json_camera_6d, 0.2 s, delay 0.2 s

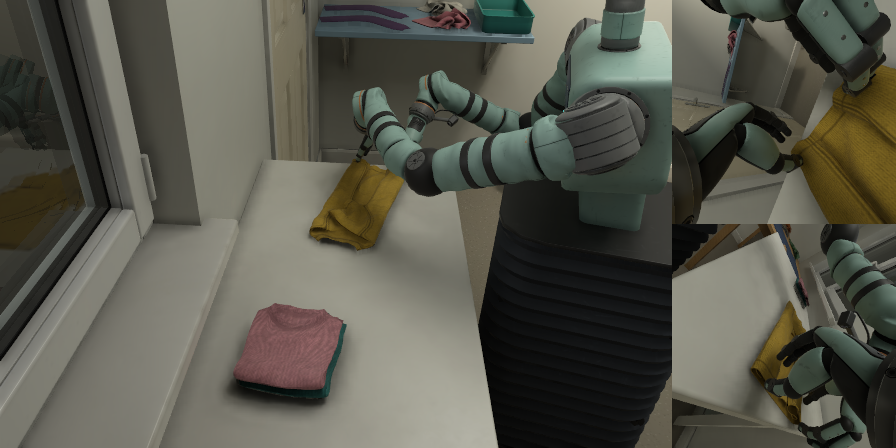R 164 -155 1441, -36 79 49, -34 38 -86, 30, tips 13 18 104, 18 61 105, 3 61 105. L 65 -177 1471, -31 73 60, -33 51 -79, 30, tips 12 -18 105, 18 -60 105, 3 -61 105. Base. Camera 1542, 1 -82 -58
{"right": {"position": [0.164, -0.155, 1.441], "rotation": [0.872, 0.472, -0.129, -0.335, 0.383, -0.861], "gripper": 0.030, "thumb": [0.013, 0.018, 0.104], "index": [0.018, 0.061, 0.105], "middle": [0.003, 0.061, 0.105]}, "left": {"position": [0.065, -0.177, 1.471], "rotation": [0.890, 0.448, -0.083, -0.331, 0.511, -0.793], "gripper": 0.030, "thumb": [0.012, -0.018, 0.105], "index": [0.018, -0.060, 0.105], "middle": [0.003, -0.061, 0.105]}, "base": [0.000, 0.000, 0.000]}

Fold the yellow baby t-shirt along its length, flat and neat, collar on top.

{"right": {"position": [0.163, -0.142, 1.450], "rotation": [0.872, 0.473, -0.128, -0.335, 0.383, -0.861], "gripper": 0.030, "thumb": [0.013, 0.018, 0.104], "index": [0.018, 0.060, 0.105], "middle": [0.003, 0.061, 0.105]}, "left": {"position": [0.064, -0.165, 1.478], "rotation": [0.890, 0.448, -0.083, -0.331, 0.511, -0.793], "gripper": 0.030, "thumb": [0.013, -0.019, 0.105], "index": [0.018, -0.060, 0.105], "middle": [0.003, -0.061, 0.105]}, "base": [0.000, 0.000, 0.000]}
